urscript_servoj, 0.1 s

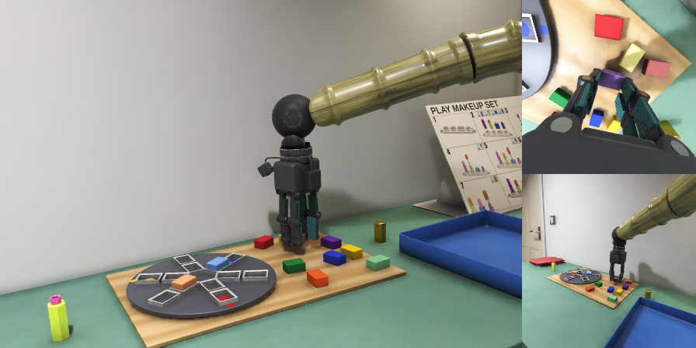R joints 107 30 62 80 109 74 39, 876 -153 50, -1 0 -100, 10 -100 0, 35. Torso joints 500. Camera 142 492 371, 78 -59 -20, -61 -79 -5
servoj([1.8626, 0.5201, 1.0777, 1.4030, 1.8996, 1.2938, 0.6733])
rq_move(175)
set_torso([0.500])

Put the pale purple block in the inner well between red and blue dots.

servoj([1.8955, 0.4932, 1.0776, 1.4060, 1.9274, 1.3175, 0.8076])
rq_move(197)
